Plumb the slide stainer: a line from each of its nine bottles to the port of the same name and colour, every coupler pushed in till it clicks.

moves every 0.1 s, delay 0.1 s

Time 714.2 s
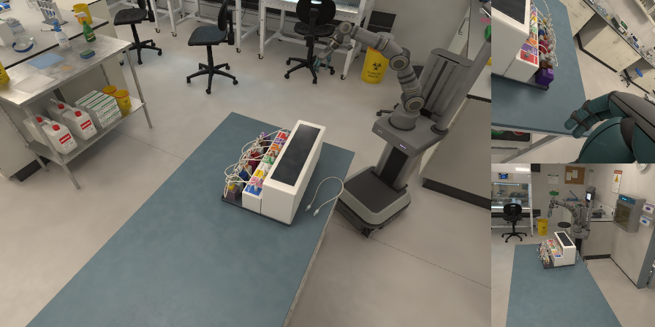C546 R598695607500600500407500462041t512513604i520566605m505566605e687676594

B506574410
B507575408
B507576407
B506576407
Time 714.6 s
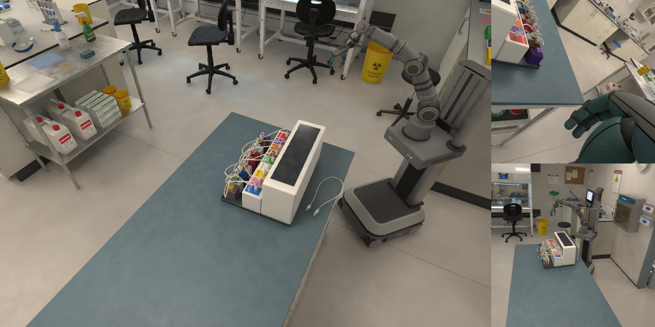C546 R618695614500600500401500486041t512513604i520566605m505566605e701676580

B506576408
B506575409
B507573410
B506571412
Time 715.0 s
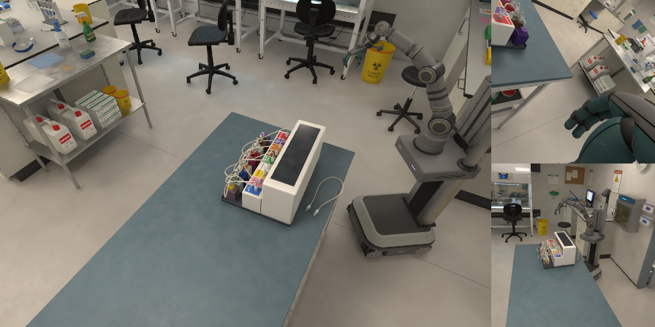C546 R640695616500600500401500512041t512513604i520566605m505566605e712676562

B506569415
B505567419
B504564422
B504560427
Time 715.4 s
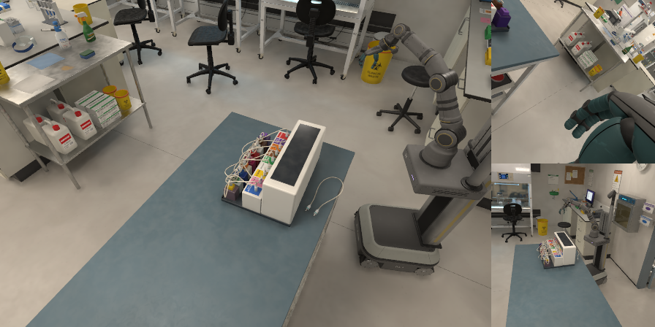C546 R657695613500600500405500532041t512513604i520566605m505566605e717676544

B503555432
B503551438
B502546443
B502541450
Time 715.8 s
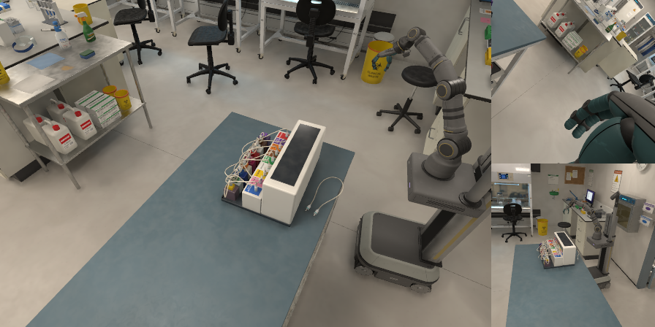C546 R674695607500600500414500551041t512513604i520566605m505566605e718676528

B502536456
B501530463
B501524470
B500518478
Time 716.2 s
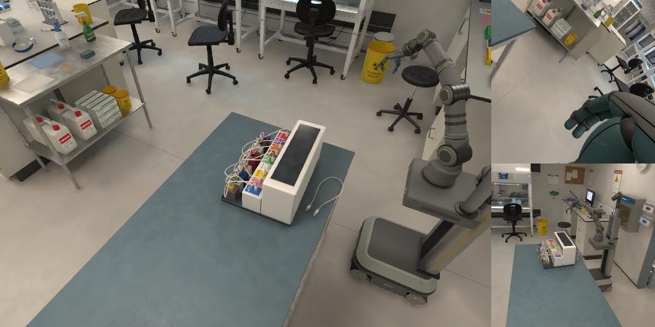C546 R683695602500600500421500561041t512513604i520566605m505566605e717676518

B500512486
B500506493
B500504498
B501507500
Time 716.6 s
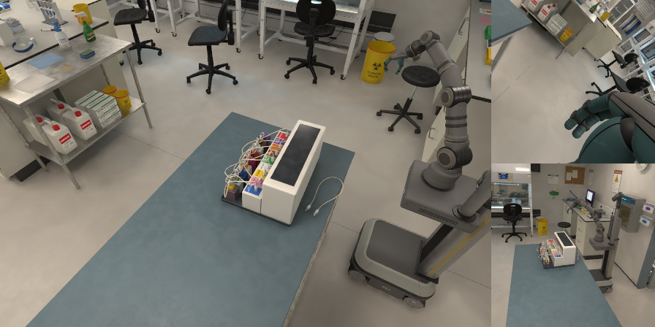C546 R686695600500600500423500564041t512513604i520566605m505566605e716676514

B501513500
B502519500
B502526500
B503532501
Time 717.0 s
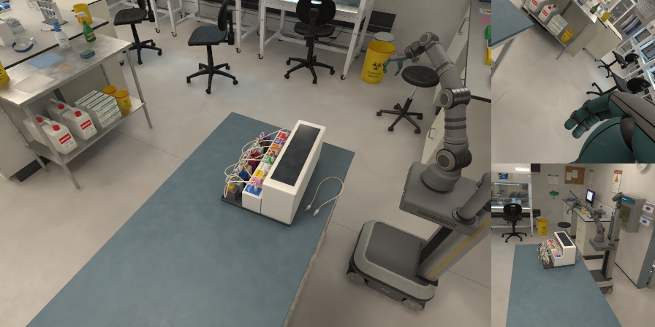C546 R683695596500600500423500564041t512513604i520566605m505566605e714676510

B503538500
B504543500
B505548500
B505553500
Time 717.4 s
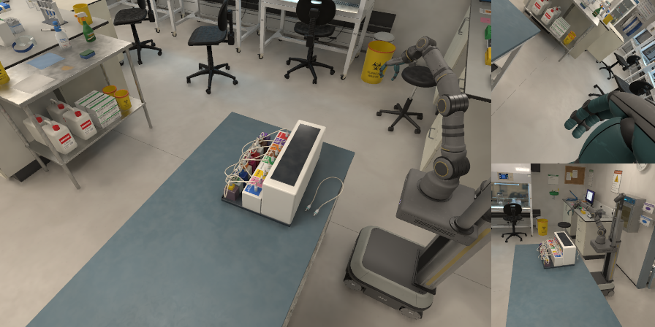C546 R674695583500600500423500564041t512513604i520566605m505566605e706676499

B505558500
B505562500
B506566501
B507570500
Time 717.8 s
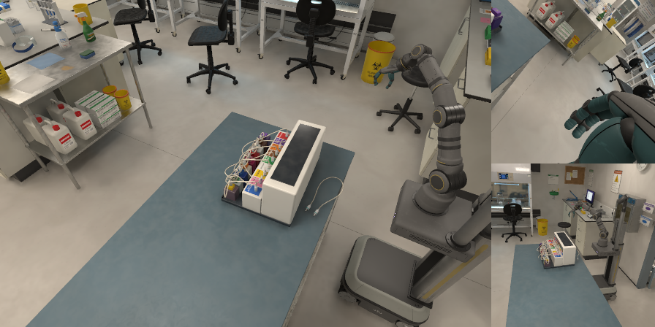C546 R660695564500600500423500564041t512513604i520566605m505566605e693676480

B507573500
B507575500
B507577500
B507579500
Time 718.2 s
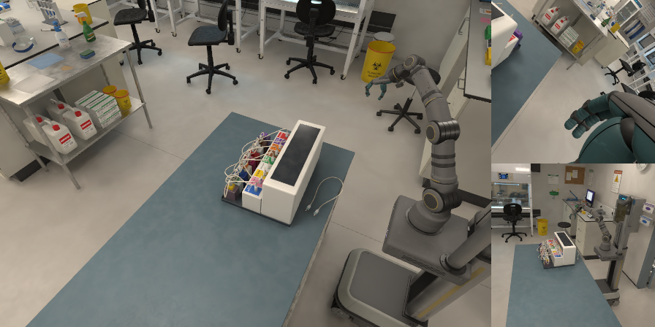C546 R643695540500600500423500563041t512513604i520566605m505566605e676676457

B507581500
B507581501
B507581500
B507581500
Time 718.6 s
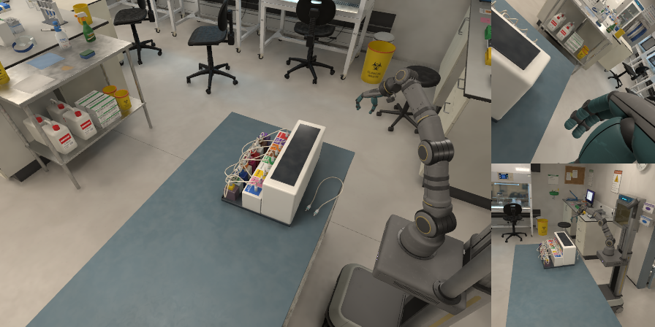C546 R625695514500600500423500563041t512513604i520566605m505566605e658676431

B507581500
B507579501
B507577500
B507575500
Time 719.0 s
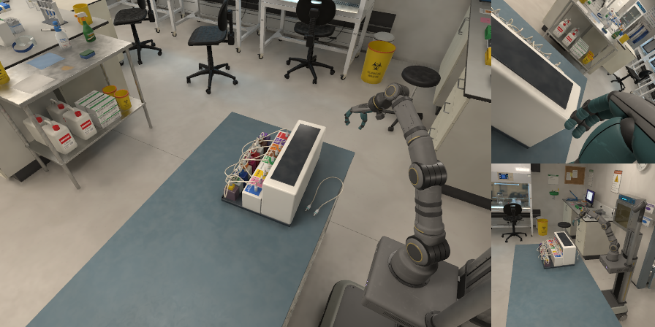C546 R609695491500600500423500563041t512513604i520566605m505566605e640676404

B507572500
B507569500
B506565500
B505562500
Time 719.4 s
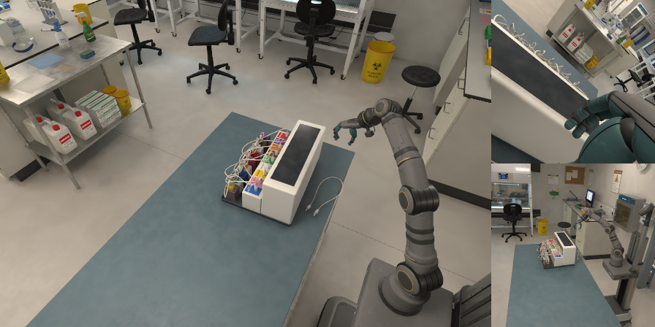C546 R592695467500600500423500563041t512513604i520566605m505566605e623676381

B505557500
B505553500
B505547500
B504542500
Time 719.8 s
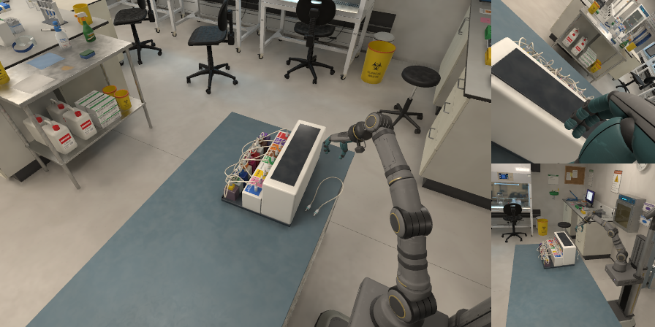C546 R577695446500600500423500563041t512513604i520566605m505566605e610676362

B503536500
B502531501
B502525501
B502519500
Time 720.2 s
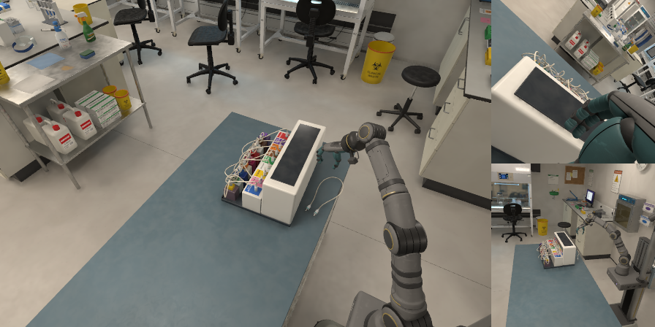C546 R569695434500600500423500563041t512513604i520566605m505566605e601676349

B501512500
hold
hold
hold
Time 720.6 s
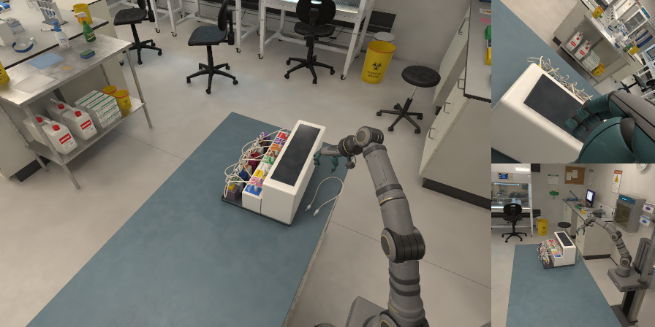C546 R567695431500600500423500563041t512513604i520566605m505566605e598676345

hold
hold
R501509501
R502522503
R505543507
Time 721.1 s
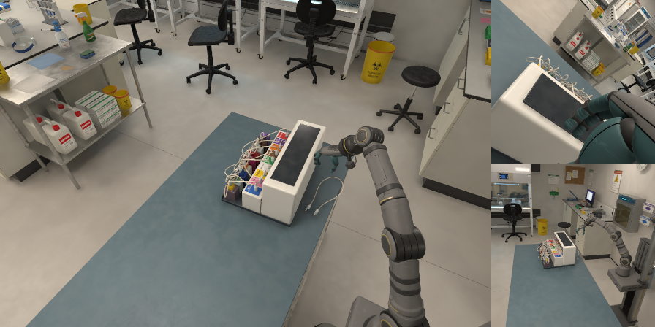C546 R567695431500600500423500563041t512513604i520566605m505566605e598676345

R507562510
R509579512
R511589513500501500500
R512593513
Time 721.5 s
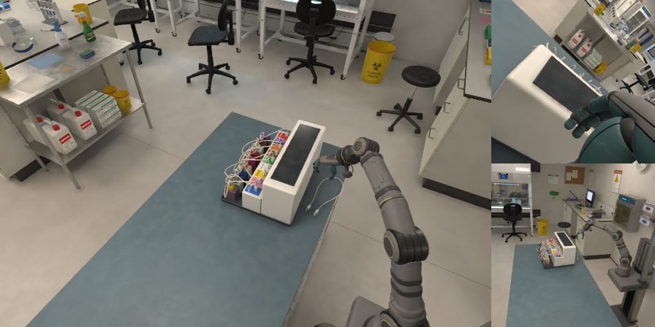C546 R569712434500600500422500563041t512513604i520566605m505566605e599674343

R512594513
R511591513
R511586512
R509570510
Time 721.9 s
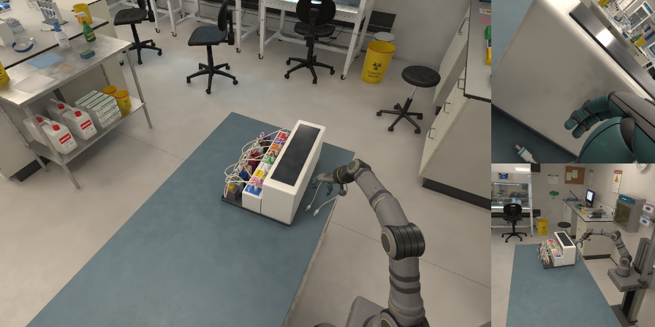C546 R573741438500600499423500564041t512513604i520566605m505566605e599678348

R507552507501501500500
R504530504
R501514502
hold
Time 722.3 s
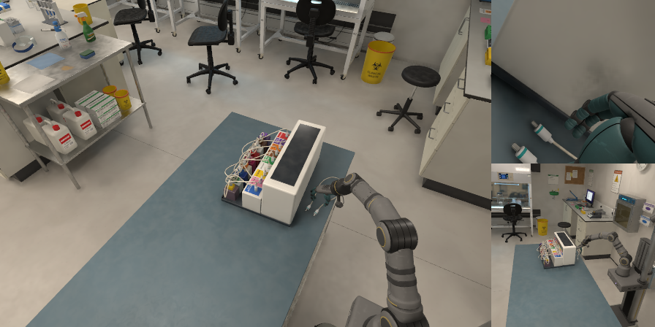C546 R575761441500600500423500564041t512513604i520566605m505566605e600683355

hold
hold
R499504499500499500500t500503500i500497500m500497500
R499509498500498500500t500505500i500492500m500495500
R498517496500497500500i500495500m500495500
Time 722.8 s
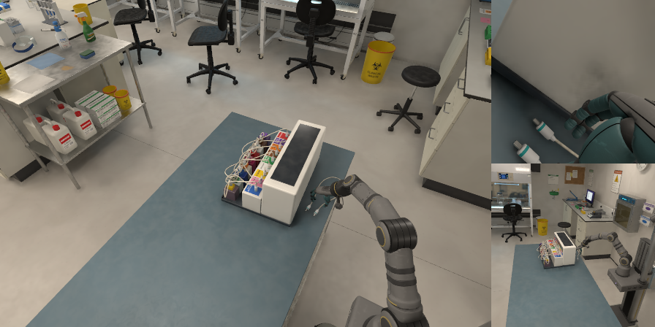C546 R575762441500600500423500564040t512513604i520565605m505565605e600683355

R498523495499497500500t500504500i500495500m500495500
R498525495499497500500t500504500i500496500m500495500
R499524496t500504500
R499522498t500504500
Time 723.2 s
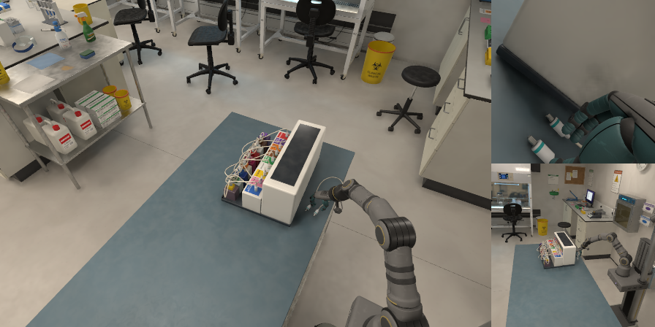C546 R575769440500600499421500561026t513519604i520558605m505558605e601685357

R499519499500499500500t500502500i500499500m500499500
R499516500t501507499i500496499m500496499
R500512500t500501500i500499500m500499500
R500507500i500501500
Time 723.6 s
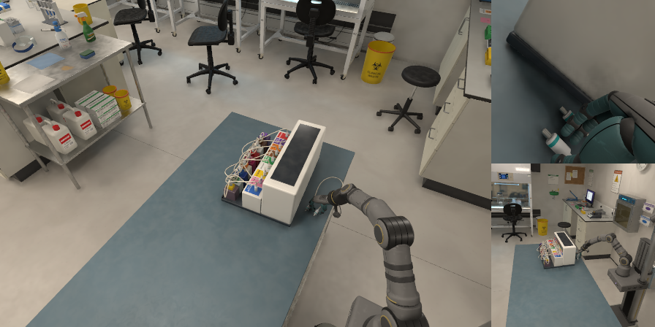C546 R575776439500600499421500561018t513524604i520554605m505555605e601688359

hold
Rm500501500
hold
Rm500501500
hold
Rt500504500i500496500m500496500
R499501500
R499502500i500496500m500496500
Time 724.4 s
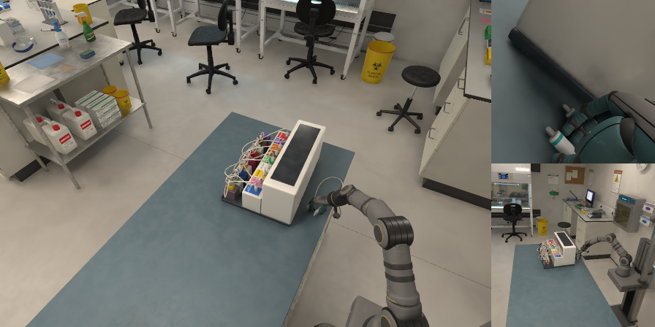C546 R575777439500600499421500561020t513523604i520556605m505556605e601688360

R499502500t500504500i500496500m500495500
Rt500504500i500496500
Rt500505500i500495500m500495500
Rt500502500i500499500m500499500
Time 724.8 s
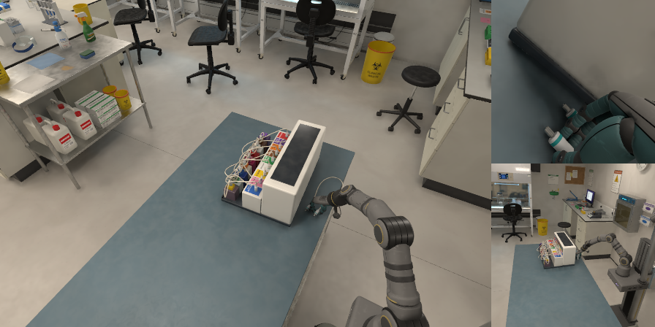C546 R575777439500600499421500561012t513526605i520551605m505550605e601688360

Rt501508498i500498499m500497499
Rt501514495i499495498m500495497
Rt502518493i499493497m500493496
R499502500
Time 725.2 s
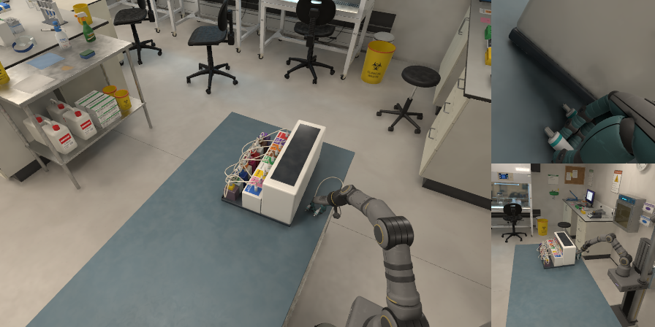C546 R575777439500600499421501561009t513527605i520549605m506549605e601688360

R497501497t501517494i498492497m499492496
R495500493501499500500
R488499484501497500500
R482499476501496500500
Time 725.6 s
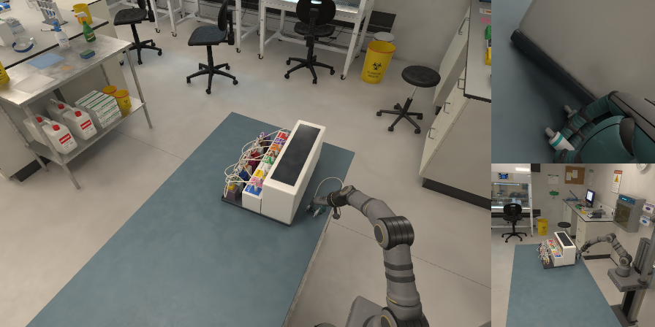C546 R574777438500600500420500560009t512528604i519549605m505549605e601688359

R476499467500494500500
R473499461500494500500
R471499457500493500500
R471499456500492500500
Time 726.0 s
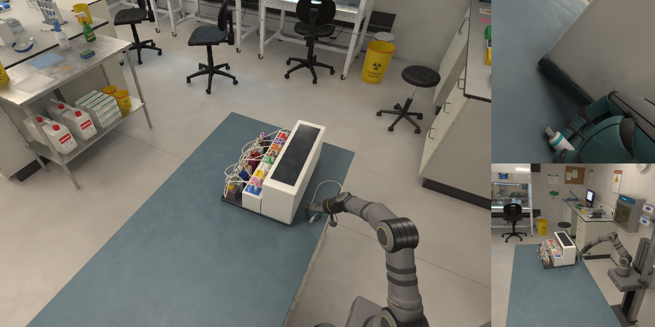C546 R567777428500600500417500556009t512528604i519549605m505549605e601683355

R471500456500491500500
R471500457500489500500
R470500459499485500500
R471500461499479500500
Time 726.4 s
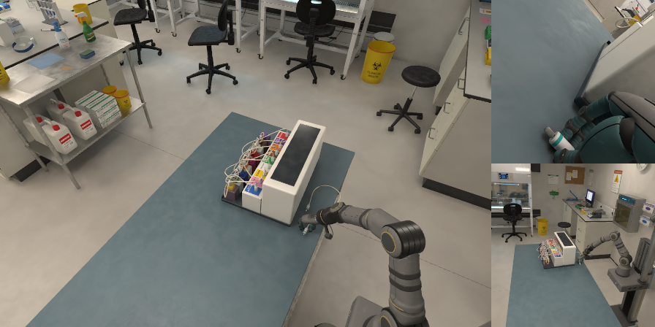C546 R559777416500600501412500548009t512528604i519549605m505549605e600678349

R471500464499472500500
R471500466500467500500
R472500467500463500500e489505504
R472500468500462500500
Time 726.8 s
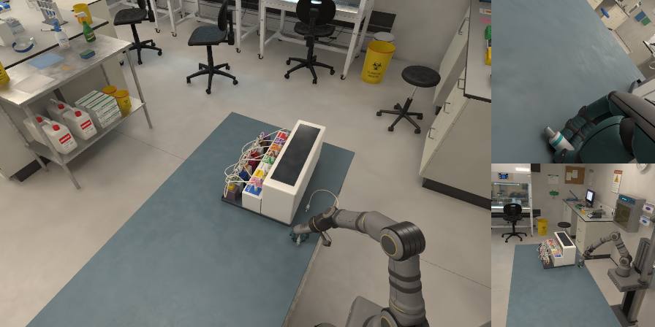C546 R548777402500600501402500518009t512528604i519549605m505549605e599677347

R472500468499461500500
R472499468499462500500
R472500468499462500500
R472500468500462500500
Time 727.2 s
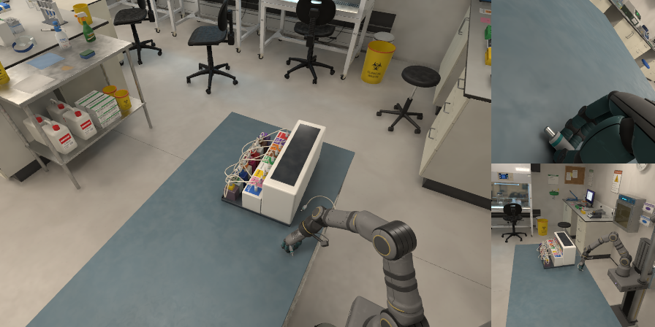C546 R539776392500600500403500476009t512528604i519549605m505549605e595679349

R472500468500462500500
R472500469500462500500
R475500472499466500500
R479502476499471500500
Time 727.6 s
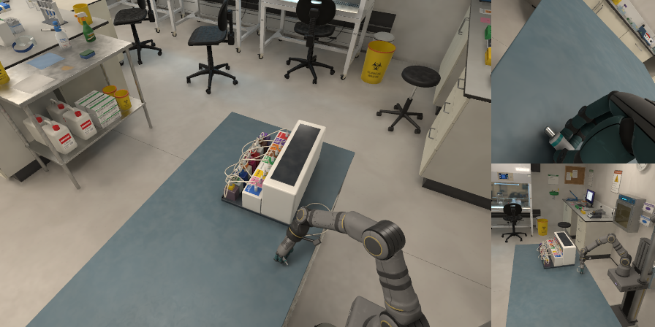C546 R532777383500600501418500443009t512528604i519549605m505549605e590683351

R485503483500480500500
R491503489500487500500
R495503494
hold
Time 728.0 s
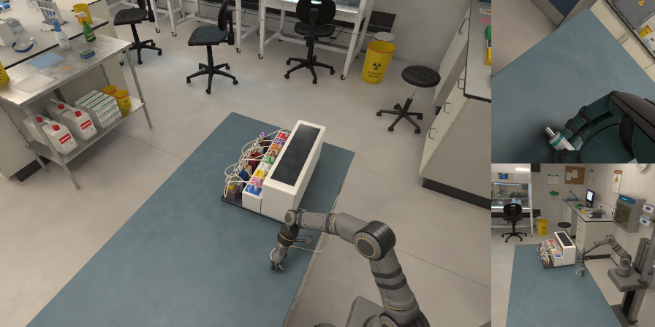C546 R526777376500600500438500422009t512528604i519549605m505549605e585686352

hold
hold
R499500500500500500500
hold
hold
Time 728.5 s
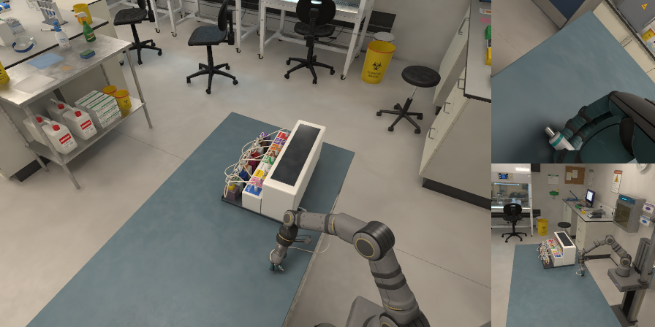C546 R525777376500600501439501421009t513528604i519549605m505549605e584686352

R500500501
hold
Rt501511497i500495499m500495498
R500502500t500502500i500499500m500499500
Rt500499500i500501500m500501500
R501503500t500499500i499502500m500501500
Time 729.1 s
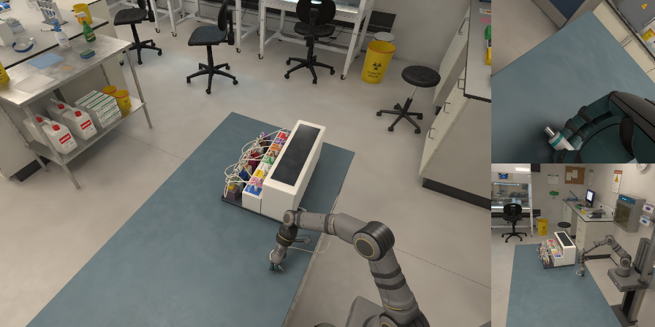C546 R525777376500600501439500421010t513527605i520550605m505549605e584686352

Rt500498500i500502500m500502500
Rt500497500i500503500m500502500
Rt500492500i500508500m500509500
Rt501485500i500515500m500515500
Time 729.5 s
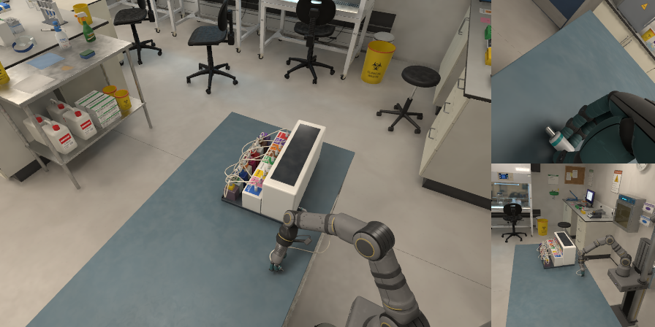C546 R525777376500600501439500421012t512527604i519551605m505551605e584686352

Rt501484500i501516500m500516500
Rt501486500i501514500m500513500
Rt500491500i501510500
Rt500496500m500507500
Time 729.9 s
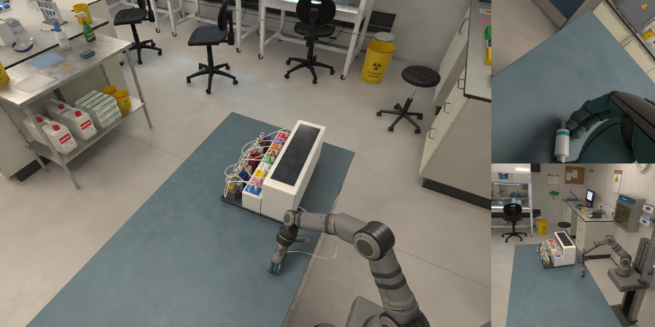C546 R526777376500600500439500421041t513512604i520565605m505566605e584686352

Rt500505500i500501500m500501500
Rt500514499i500494500m500495500
Rt501520498i499491500m500491500
Rt501520497i499490500m500491499
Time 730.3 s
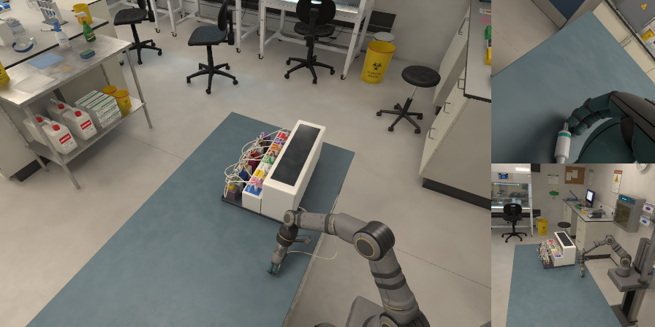C546 R526777376500600500439500421045t513512604i520569605m505569604e584686352

Rt501514497i499491499m500494499
R500502501500501500500t500506499m500496500
R500501502t500501500m500499500
R500499501t500499501i500495500m500501501
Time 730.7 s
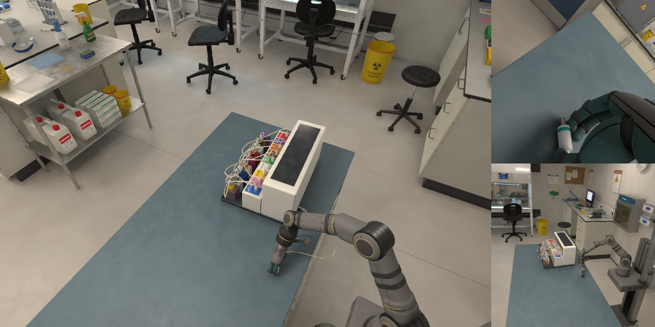C546 R525777375500600500439500421022t514528602i520564605m505560604e584686352

R500494501500500500500t500498501
R500483501t500498501
R500470501
R500457501
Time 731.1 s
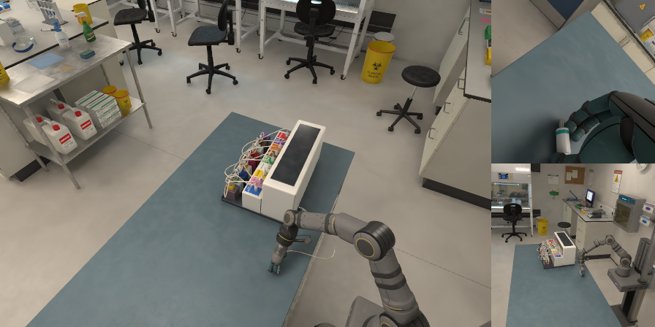C546 R525776376500600500438500421025t513524604i520562605m505560605e585686352

R500453500
R500458500t499500500i500499500
R500469500
R500482500
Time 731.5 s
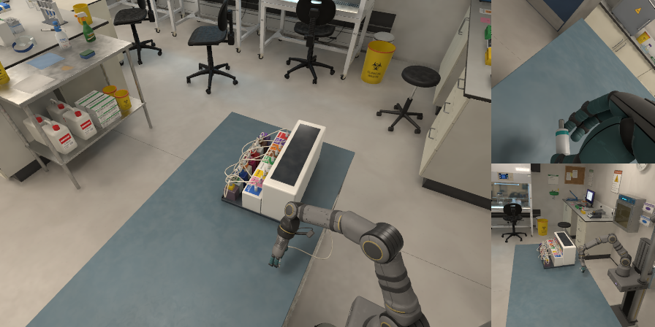C546 R525762376500600500439500421026t513522604i520561605m505560605e587681347

hold
hold
hold
R491500499501503501500
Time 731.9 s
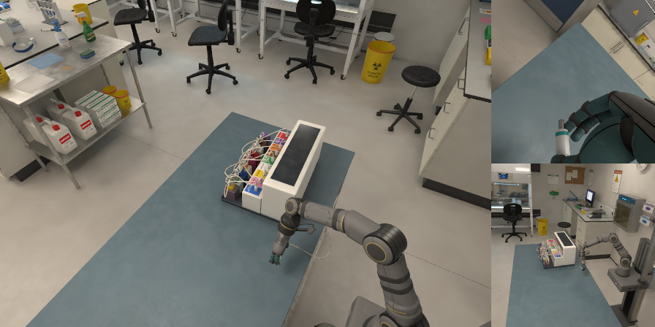C546 R525757376500600500439500421026t512522604i520561605m505560605e588679346

R479501497502507503500t500499500i500500501m500501500
R458501492503515506500t500495500i500502500m500503500
R441500488503522508500t500492500i500504500m500505501
R429497485502529511500t500492500
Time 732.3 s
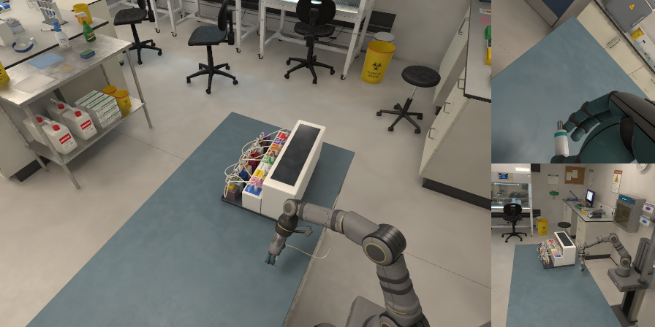C546 R522758375498600501435500424027t512521604i520561606m505561605e587679345

R425494485500533512500i500503500
R428491486498536514500m500501500
R433489488497537514500
R442487491495538513500
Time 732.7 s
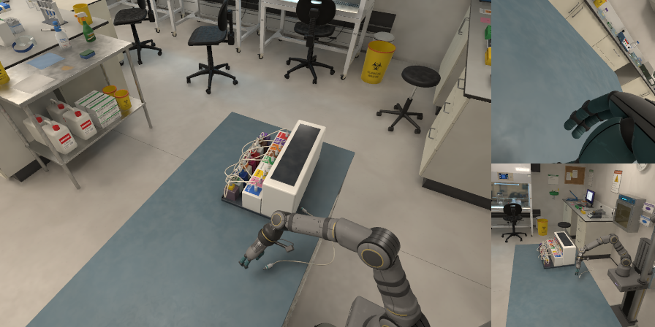C546 R500757371488599505416493446039t512513604i520565605m505565606e582679343

R451487495494538513500
R460487499493538512500
R467488503493538512500
R476489506492538511500
